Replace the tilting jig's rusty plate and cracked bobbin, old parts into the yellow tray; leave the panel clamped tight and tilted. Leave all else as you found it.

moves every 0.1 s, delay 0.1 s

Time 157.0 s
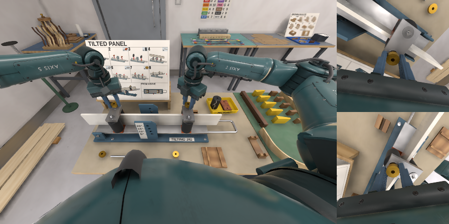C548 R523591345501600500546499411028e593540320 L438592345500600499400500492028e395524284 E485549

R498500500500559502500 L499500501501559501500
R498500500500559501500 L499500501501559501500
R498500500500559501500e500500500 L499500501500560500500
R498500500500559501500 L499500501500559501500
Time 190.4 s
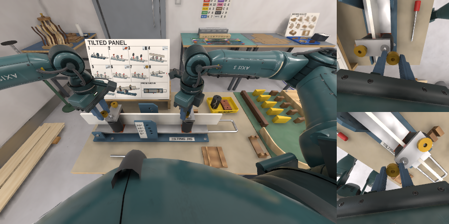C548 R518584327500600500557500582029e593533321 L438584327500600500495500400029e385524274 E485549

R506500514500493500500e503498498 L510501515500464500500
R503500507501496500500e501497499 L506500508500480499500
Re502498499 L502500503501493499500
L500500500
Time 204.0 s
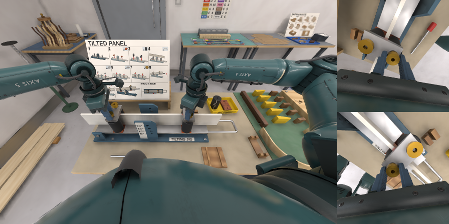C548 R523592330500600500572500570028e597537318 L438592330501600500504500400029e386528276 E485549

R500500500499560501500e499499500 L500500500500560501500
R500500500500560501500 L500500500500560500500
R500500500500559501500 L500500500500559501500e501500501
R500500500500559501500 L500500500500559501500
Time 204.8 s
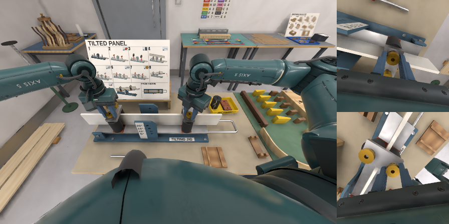C548 R523591330500600500553500415028e597537318 L438592330500600500402501518028e385530276 E485549

R501500500500559501500 L500500500500559501500
R501500500500559501500 L499500500500559501500
R501500500500560500500 L499500500501560501500
R501500500500559500500 L499500500501559501500
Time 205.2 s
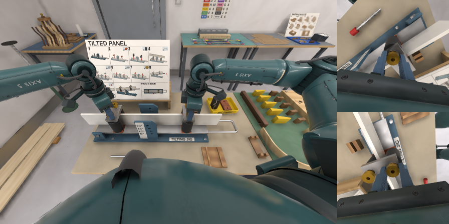C548 R523592330499600500466500406028e597537318 L438592330500600499453501588028e385530276 E485549

R501500500499559500500 L499500500501559501500e500499500
R501500500499560500500 L499500500501559501500
R501500500499559500500 L499500500501559501500
R501500500500560501500e502499499 L499500500500560501500
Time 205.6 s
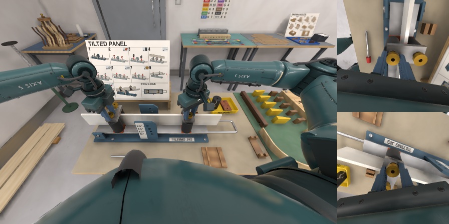C548 R523592330500600500405500468028e597539318 L438593330500600500540500592028e385531276 E485549

R500500499500559501500 L500500500500559501500
R500500499499560501500 L500500500500559501500
R500500499499559501500 L500500500500559501500e500499500
R500500499500559501500 L500500500500560501500
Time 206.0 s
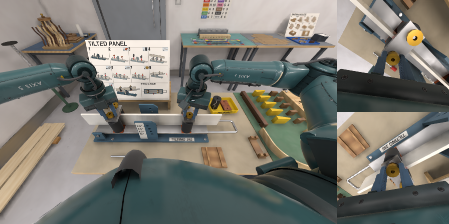C548 R523592330500600500416500554028e597539318 L438593330500600500596500526028e385532276 E485549

R500500500500555501510 L500500500500555501510
R500500500500534501509 L500500500500534501509
R500500500500512500500
R500500500500502500500 L500500500500502500500
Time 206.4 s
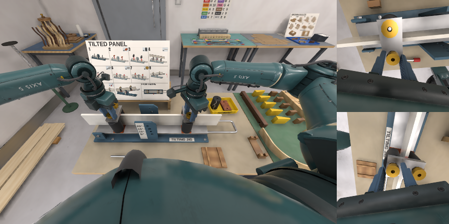C548 R523592330500600500464500593037e597540318 L438593330501600500593499464037e385532276 E485549

R500500500500496500500 L500500500500496500500
R500500500500475500500e501497500 L500500500500475500500
R500500500500453500500 L500500500500453500500e500498500
R500500500500442500500 L500500500501442500500
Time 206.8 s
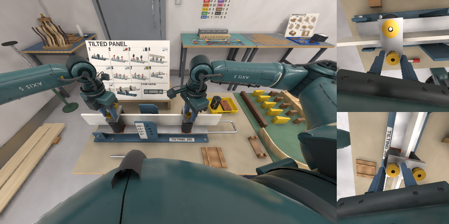C548 R523592330500600500442500582037e597538318 L438593330500600500599500488037e385532276 E485549

R500500500501440500500 L500500500501441500500
R500500500501441500500 L500501500500441499500e501499501
R500499500501441499500 L500500501500440499500
R500500500501441499500 L500500500500441499500
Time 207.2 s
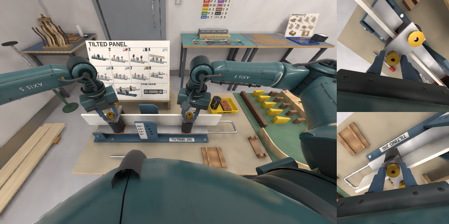C548 R523593330500600500400500506037e597539318 L438593330500600500572500570037e385532276 E485549

R500500500500440500500 L500500499500441499500e500496499
R500500500500440500500e500497500 L500500500500441500500
R500499500500441499500 L500499500500440500500
R500499500501441500500 L500499500501441499500
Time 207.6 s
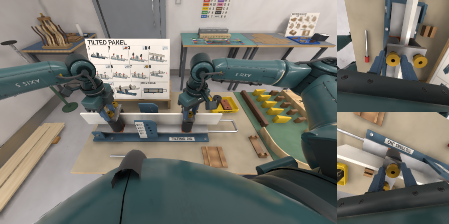C548 R523591330500600500433500426037e597536318 L438592330499600500491500600037e386528276 E485549

R500501500500440500500 L500501500501440499500
R500500500500441500500 L500500500500441500500
R500500500500441499500e499497501 L500500500500440500500
R500500500501441499500 L500500500500441499500
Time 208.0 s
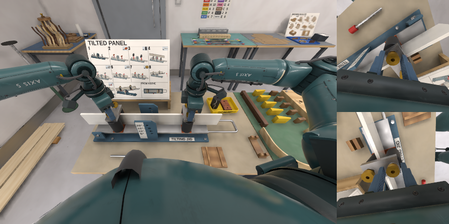C548 R523591330500600500516500401037e597537318 L438592330499600500416500554037e386529276 E485549

R499500500501441500500 L500499500500441499500
R500500500500440500500 L500500500500440500500
R500500500500440500500 L500500500500440500500
R500500500500441499500e499497501 L500500500500441500500e500497500
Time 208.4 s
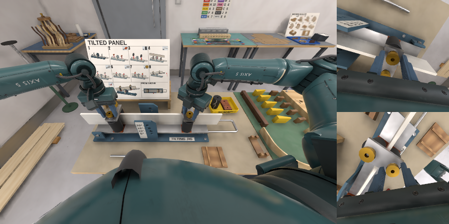C548 R523591330500600500587500451037e597537318 L438592330500600499405500469037e386529276 E485549

R500500500500440499500 L500500500500441499500
R500500500500440500500 L500500500500441499500
R500501500500440500500 L500500500500440500500
R500500500501441500500e499497501 L501500500500440500500e501496501
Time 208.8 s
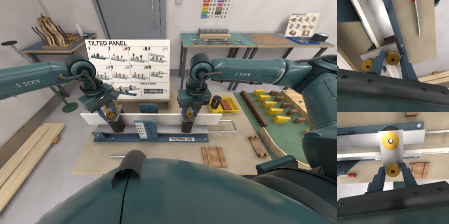C548 R523591330500600499593501538037e597537318 L438592330501600499465500406037e386529276 E485549

R500500500501445500481 L501500500500444500481
R501500500500465499500 L500500500500466500500
L500500500500488500500
R500500500500498500500
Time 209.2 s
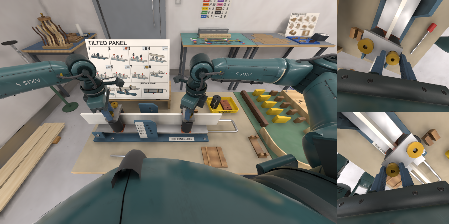C548 R523591330500600499552500586029e597536318 L438592330500600500528500404029e386528276 E485549

hold
hold
R500500500500525500500 L500500500500525500500
R500500500500550500500 L500500500500550500500
